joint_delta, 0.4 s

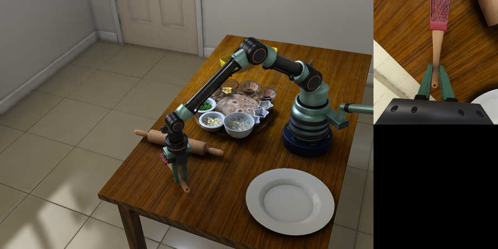R joints 1 48 77 54 -88, 510 -8 65, 1 0 -100, -100 6 -1, 16. Camera 820 843 1017, -30 -72 -63, -90 43 -8

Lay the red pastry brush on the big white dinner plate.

R427379658456725484
